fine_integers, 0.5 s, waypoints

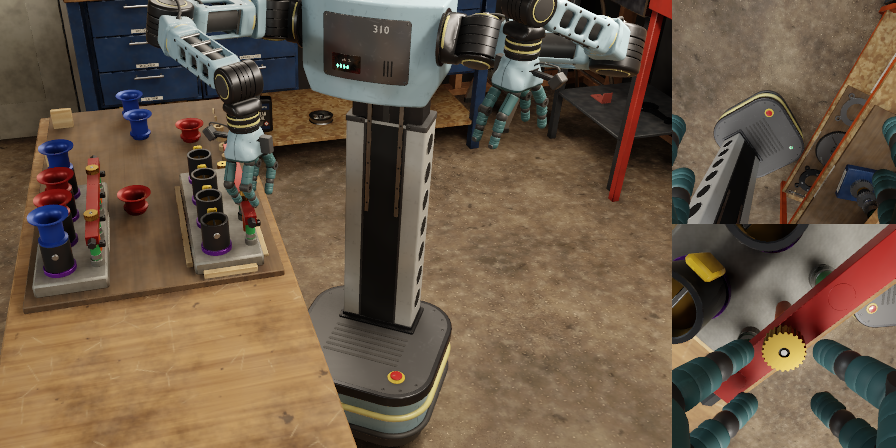R 500 -90 984, 1 7 -100, -100 9 0, 34, tips 19 -25 131, 19 25 131, -19 25 131, -19 -25 131. L 355 353 1132, 0 0 -100, 87 -50 0, 112, tips 19 66 131, 19 -66 131, -19 -66 131, -19 66 131. Base. Camera 1593 489 1702, -79 -30 -54, -36 93 1
50018,-8984,98414,-20855,22763,741,3378,1899,-2512,13127,1857,2486,13139,-1857,2497,13092,-1857,-2498,13090,35495,35340,113224,27158,15716,-9,11170,1857,6610,13104,1857,-6606,13105,-1857,-6606,13105,-1857,6614,13102,0,0,0

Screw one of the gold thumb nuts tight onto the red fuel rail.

48283,-10153,98339,-30822,5407,1101,3369,1903,-2505,13130,1857,2475,13145,-1857,2505,13086,-1857,-2534,13081,35489,35357,113223,27167,15721,-13,11170,1857,6610,13104,1857,-6606,13105,-1857,-6606,13105,-1857,6614,13102,12,24,2
